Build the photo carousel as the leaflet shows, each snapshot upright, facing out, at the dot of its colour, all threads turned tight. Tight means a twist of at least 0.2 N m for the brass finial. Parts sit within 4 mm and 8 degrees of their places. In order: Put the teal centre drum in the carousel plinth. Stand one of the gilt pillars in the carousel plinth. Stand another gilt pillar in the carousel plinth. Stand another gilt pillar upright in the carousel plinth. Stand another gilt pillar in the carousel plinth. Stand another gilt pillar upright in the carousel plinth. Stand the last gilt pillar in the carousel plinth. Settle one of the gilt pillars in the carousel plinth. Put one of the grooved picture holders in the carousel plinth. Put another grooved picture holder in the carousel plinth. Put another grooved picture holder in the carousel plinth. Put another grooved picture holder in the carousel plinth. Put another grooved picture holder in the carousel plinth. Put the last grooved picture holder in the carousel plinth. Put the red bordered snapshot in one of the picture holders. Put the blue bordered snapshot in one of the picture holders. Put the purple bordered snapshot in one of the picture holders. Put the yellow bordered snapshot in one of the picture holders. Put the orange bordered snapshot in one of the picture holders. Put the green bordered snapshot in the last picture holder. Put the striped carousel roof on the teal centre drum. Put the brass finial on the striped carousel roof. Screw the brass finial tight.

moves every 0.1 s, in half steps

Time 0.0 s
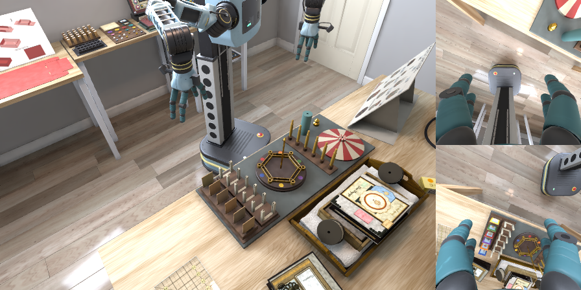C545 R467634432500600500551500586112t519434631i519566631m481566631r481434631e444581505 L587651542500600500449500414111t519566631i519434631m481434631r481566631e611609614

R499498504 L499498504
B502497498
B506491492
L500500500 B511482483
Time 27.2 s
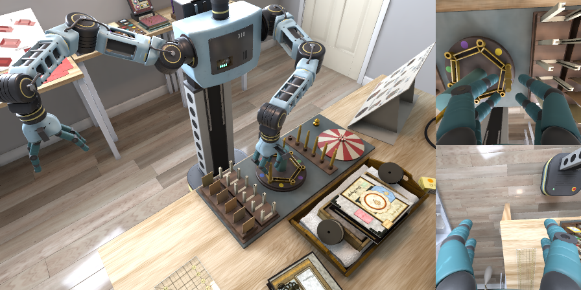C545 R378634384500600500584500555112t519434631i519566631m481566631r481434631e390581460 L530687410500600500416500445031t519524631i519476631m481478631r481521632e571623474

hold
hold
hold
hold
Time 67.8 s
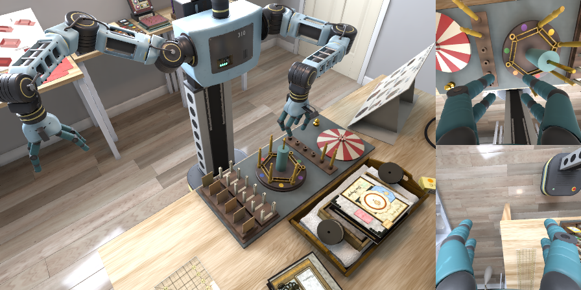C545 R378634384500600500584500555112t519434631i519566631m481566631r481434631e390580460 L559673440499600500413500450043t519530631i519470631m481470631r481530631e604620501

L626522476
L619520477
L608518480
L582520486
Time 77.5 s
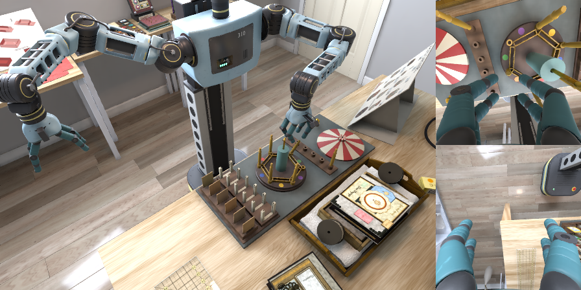C545 R378634384500600500584500555112t519434631i519566631m481566631r481434631e390580460 L558679437500600500409500459031t519524631i519476631m481476631r481524631e603622499

L499540504
L499536504
L501524504
L501512502
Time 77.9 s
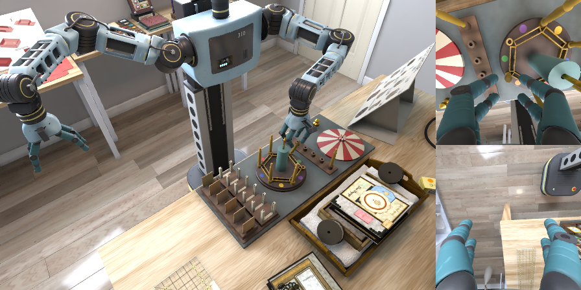C545 R378634384500600500584500555112t519434631i519566631m481566631r481434631e390580460 L558685437500600500409500459031t519524631i519476631m481476631r481524631e603625499

hold
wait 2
Lt500495500i500505500m500505500r500495500
hold
Lt500495500m500505500
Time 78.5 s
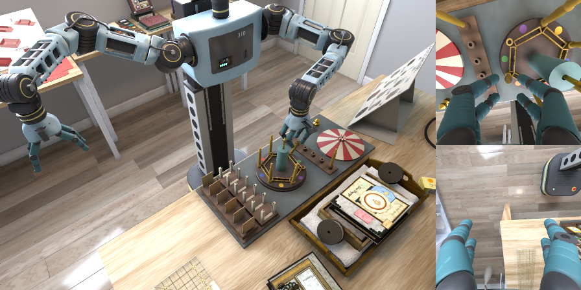C545 R378634384500600500584500555112t519434631i519566631m481566631r481434631e390580460 L558685437500600500409500459025t519521631i519479631m481479631r481521631e603625499

Lt500495500i500505500m500505500r500495500
Lt500495500i500505500m500505500r500495500
Lt500495500i500505500m500505500
Lt500495500i500505500m500505500r500495500
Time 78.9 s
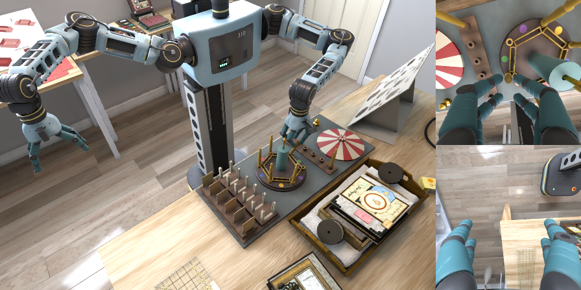C545 R378634384500600500584500555112t519434631i519566631m481566631r481434631e390580460 L558685437500600500409500459014t519515631i519484631m481484631r481516631e603625499

Lt500495500i500505500m500505500r500495500
Lt500495500i500505500m500505500r500495500
Lt500500499i500500499m500505500r500495500
Lt500501500i500500499m500505500r500495500
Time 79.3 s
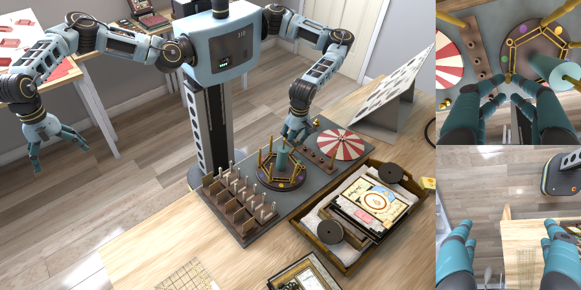C545 R378634384500600500584500555112t519434631i519566631m481566631r481434631e390580460 L558685437500600500409500459009t519512631i519486632m481489631r481511631e603625499

Lm500505500r500495500
Lm500505500r500495500
Lt500498499i500502499m500502499r500499499
Lt500494498i500507498m500507497r500494497
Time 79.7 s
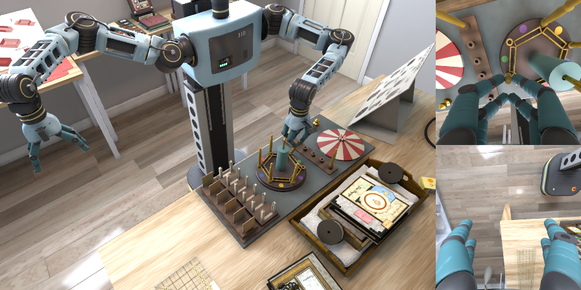C545 R378634384500600500584500555112t519434631i519566631m481566631r481434631e390580460 L558685437500600500409500459010t519513631i519486631m481493632r481507631e603625499

Lt500493497i500509497m500509495r500492496
Lt500494498m500508496
hold
hold
L498498508
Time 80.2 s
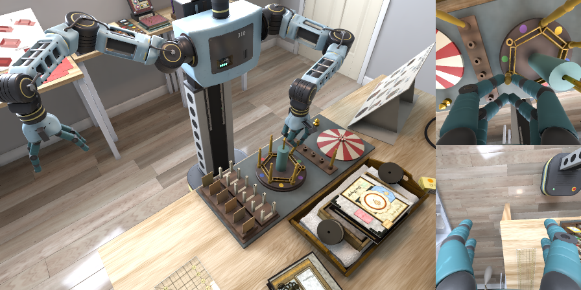C545 R378634384500600500584500555112t519434631i519566631m481566631r481434631e390580460 L558685437500600500409500459007t519511631i519487630m481495631r481507630e603625499

L495496513
L493494519
L493494519
L493496519
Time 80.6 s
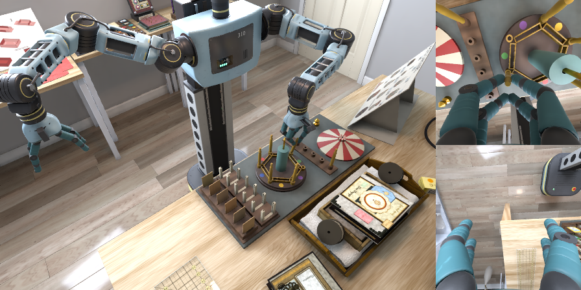C545 R378634384500600500584500555112t519434631i519566631m481566631r481434631e390580460 L557685439500600500409500459007t519511631i519487630m481495631r481507630e603625500

L493498519
L493498519
L493498519
L497498514
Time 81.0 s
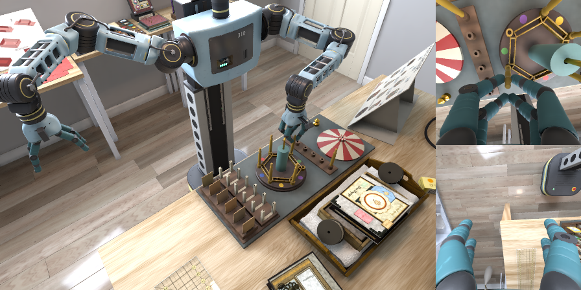C545 R378634384500600500584500555112t519434631i519566631m481566631r481434631e390580460 L556684442500600500409500459007t519511631i519487630m481495631r481507630e604625501

hold
hold
hold
L501504504
L501508504
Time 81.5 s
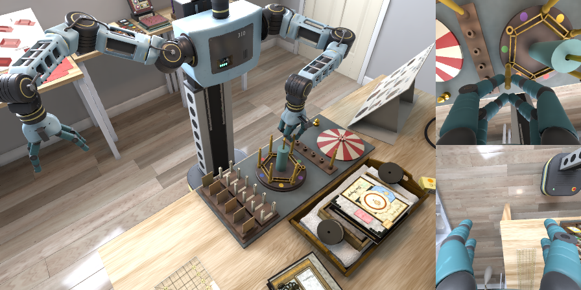C545 R378634384500600500584500555112t519434631i519566631m481566631r481434631e390580460 L556684442500600500409500459007t519511631i519487630m481495631r481507630e604625502

L501512504
L499512504
L499510504
hold
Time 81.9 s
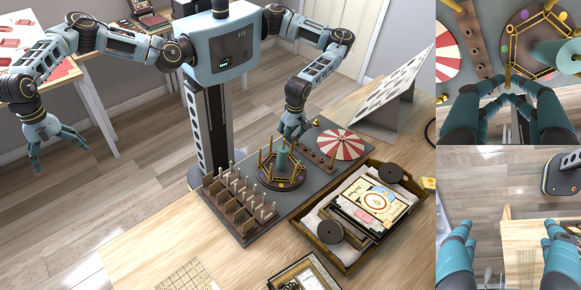C545 R378634384500600500584500555112t519434631i519566631m481566631r481434631e390580460 L556686443500600500409500459007t519511631i519487630m481495631r481507630e604626502

hold
L501500502
hold
hold
Lt500498500i500504499m500504499r500496499
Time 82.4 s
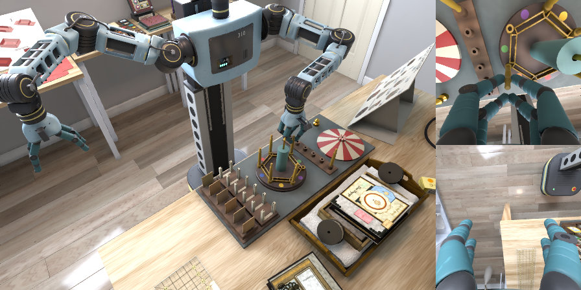C545 R378634384500600500584500555112t519434631i519566631m481566631r481434631e390580460 L556687443500600500409500459007t519511631i519487630m481495631r481507631e604626502

Lt500499500i500501500m500501500r500501500
Lt500502500i500498500m500498500r500502500
Lt500504500i500496500m500496500r500504500
Lt500511500i500489500m500485500r500513500
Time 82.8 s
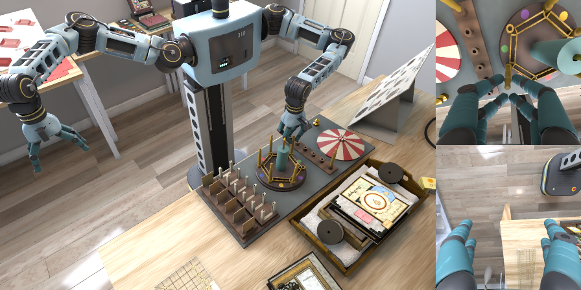C545 R378634384500600500584500555112t519434631i519566631m481566631r481434631e390580460 L556687443500600500409500459011t519513631i519485631m481493631r481509631e604626502

Lt500512500i500487500m500484500r500514500
Lt500508500i500493500r500512500
Li500498500
hold
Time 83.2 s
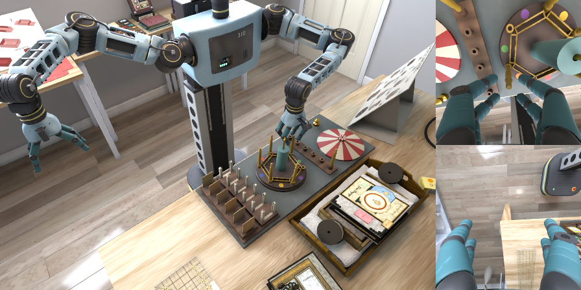C545 R378634384500600500584500555112t519434631i519566631m481566631r481434631e390580460 L556687443500600500409500459032t519524631i519475631m481478631r481522631e604626502

hold
hold
hold
L500480502t500507500i500494500m500493500r500507500
L501458502
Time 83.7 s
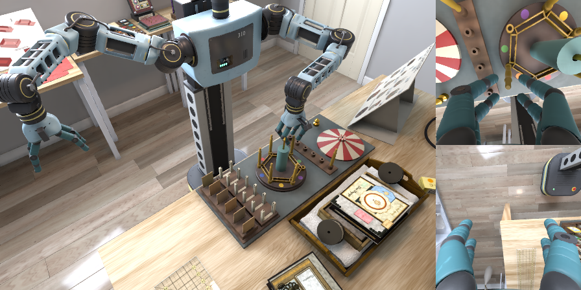C545 R378634384500600500584500555112t519434631i519566631m481566631r481434631e390580460 L556686443500600500409500459033t519525631i519476631m481476631r481524631e604626502

L504432501
L511420499t500502500i500497500
L525426490
L544446480
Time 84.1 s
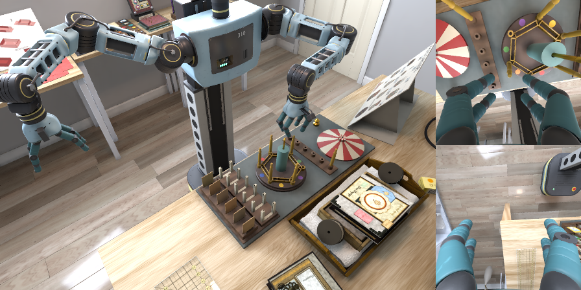C545 R378634384500600500584500555112t519434631i519566631m481566631r481434631e390580460 L557674442500600500409500459043t519530631i519471631m481470631r481530631e605620502

L569476470
L588502461
L603520454
L609526451
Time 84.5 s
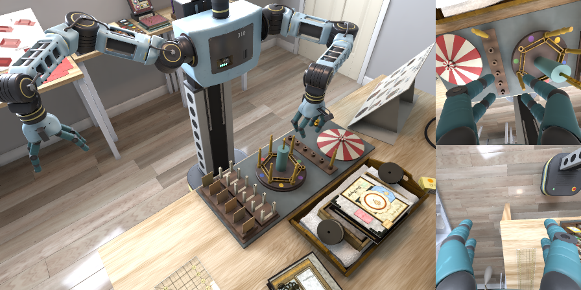C545 R378634384500600500584500555112t519434631i519566631m481566631r481434631e390580460 L568672437500600500409500459043t519530631i519470631m481470631r481530631e606619503

L607528453
L600526457
L576528468
L551526478
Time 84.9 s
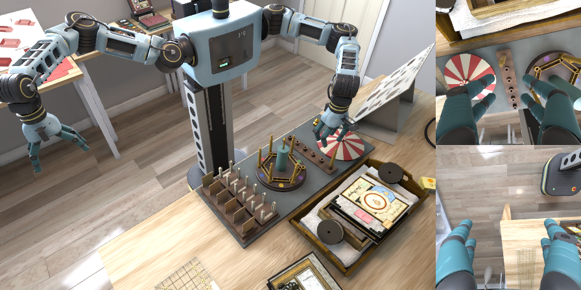C545 R378634384500600500584500555112t519434631i519566631m481566631r481434631e390580460 L587677428499600501409499459043t519530631i519470631m481470631r481530631e605620502

L525520490
hold
hold
hold
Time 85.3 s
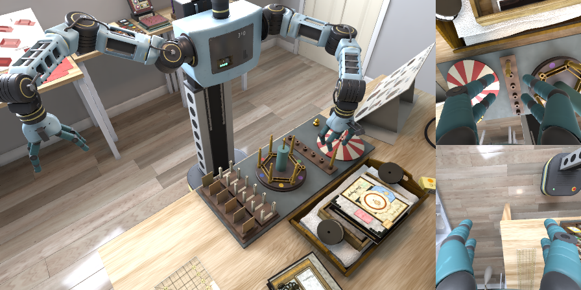C545 R378634384500600500584500555112t519434631i519566631m481566631r481434631e390580460 L590680426500600500409500459043t519530631i519470631m481470631r481530631e605621501

hold
hold
hold
L501512502t500495500i500505500m500505500r500495500
L501524504
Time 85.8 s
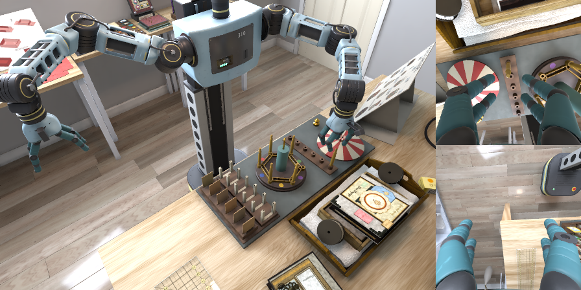C545 R378634384500600500584500555112t519434631i519566631m481566631r481434631e390580460 L590681426500600500409500459040t519528631i519472631m481472631r481528631e605621501

L501538504t500495500m500505500r500495500
L501542504t500495500i500505500m500505500r500495500
L501540502t500495500i500505500m500505500r500495500
L500534502t500495500i500505500m500505500r500495500
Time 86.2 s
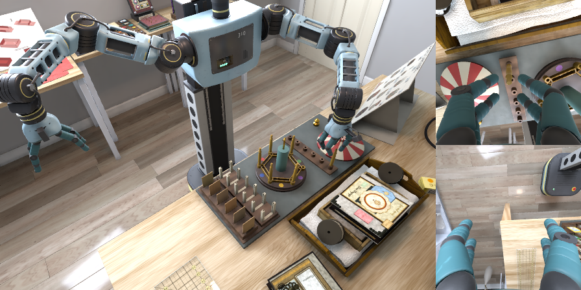C545 R378634384500600500584500555112t519434631i519566631m481566631r481434631e390580460 L591688426500600500409500459028t519522631i519478631m481477631r481523631e604624501

L500522502t500495500i500505500m500505500r500495500
Lt500495500i500505500m500505500r500495500
Lt500495500i500505500m500505500r500495500
Lt500495500i500505500m500505500r500495500
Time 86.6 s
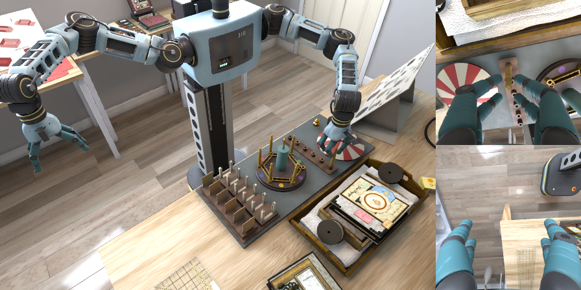C545 R378634384500600500584500555112t519434631i519566631m481566631r481434631e390580460 L590690426500600500409500459018t519517631i519482631m481482631r481518631e604625501

Lt500495500i500505500m500505500r500495500
Lt500495500i500505500m500505500r500495500
Lt500495500i500505500m500505500r500495500
Lt500499500i500500501m500505500r500495500
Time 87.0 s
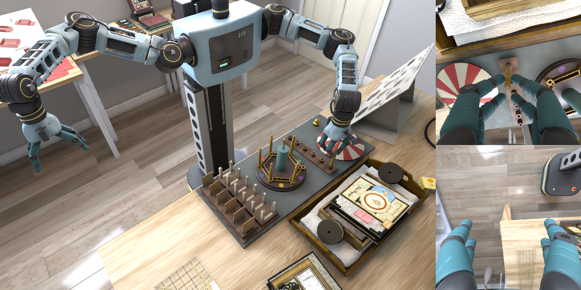C545 R378634384500600500584500555112t519434631i519566631m481566631r481434631e390580460 L590690426500600500409500459008t519511632i519487632m481488631r481512631e604625501

Li500499500m500505500r500495500
Li500500499m500505500r500495500
Lm500505500r500495500
Lt500497499i500505498m500502499r500498499
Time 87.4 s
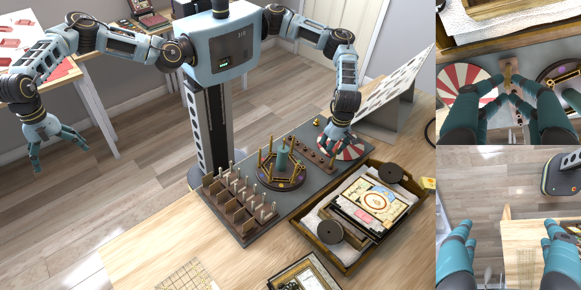C545 R378634384500600500584500555112t519434631i519566631m481566631r481434631e390580460 L591690426500600500409500459010t519512631i519486631m481493631r481507631e604625501

Lt500494498i500510497m500506497r500494497
Li500510497m500507496r500493496
Lt500494498
Li500509497
L500494502
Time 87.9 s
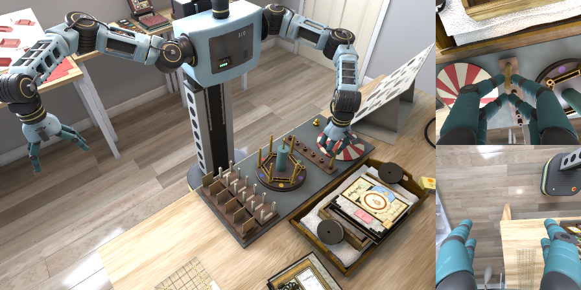C545 R378634384500600500584500555112t519434631i519566631m481566631r481434631e390580460 L590690426500600500409500459007t519511631i519487631m481494630r481506630e604625501

L500488502
L500482502
L501482504
L501486504
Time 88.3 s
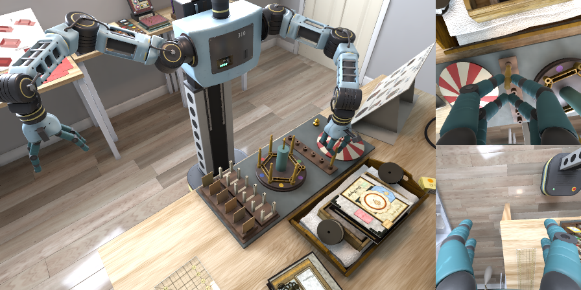C545 R378634384500600500584500555112t519434631i519566631m481566631r481434631e390580460 L590687426500600500409500459007t519511631i519487631m481494630r481506630e604624501

hold
hold
hold
L498482501
L491466502500502500500
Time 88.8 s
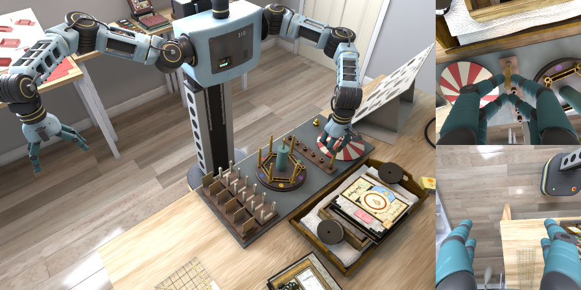C545 R378634384500600500584500555112t519434631i519566631m481566631r481434631e390580460 L590686426500600500409500459007t519511631i519487631m481494630r481506630e604624502

L471462499500506500500
L449470499500510500500
L419478496500516500500
L398484495500518500500
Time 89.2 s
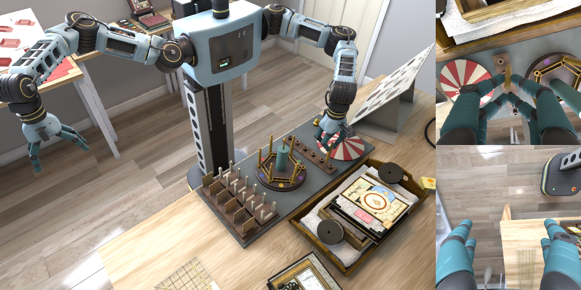C545 R378634384500600500584500555112t519434631i519566631m481566631r481434631e390580460 L583681426500600500407500464007t519511631i519487631m481494630r481506630e603622500

L396490494500520500500
L406496497500518500500
L435508498500514502500
L459518500
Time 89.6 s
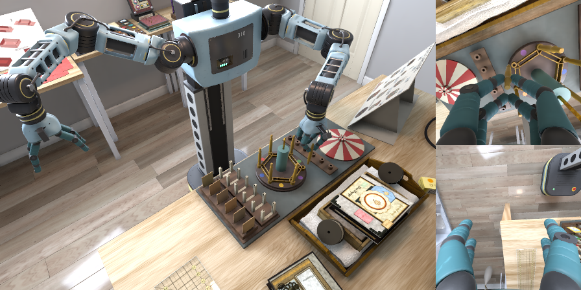C545 R378635384500600500584500555112t519434631i519566631m481566631r481434631e390580460 L567680424501600500403501474007t519511631i519487631m481494630r481506630e599622494

L481518501500504502500
hold
hold
hold
hold
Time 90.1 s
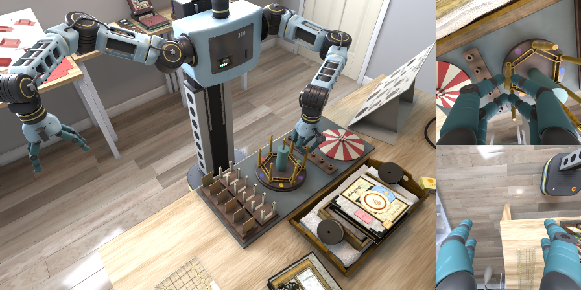C545 R378634384500600500584500555112t519434631i519566631m481566631r481434631e390580460 L564682424500600500403500476007t519511631i519487631m481494630r481506630e598623493

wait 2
L501502502
L501504502
L501506502
L501506502
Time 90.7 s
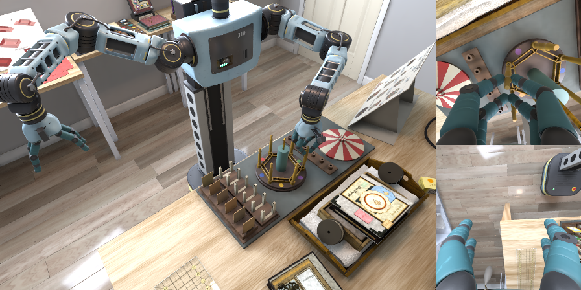C545 R378634384500600500584500555112t519434631i519566631m481566631r481434631e390580460 L564683424500600500403500476007t519511631i519487631m481494630r481506630e598624493

hold
hold
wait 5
L500500502
L500502500
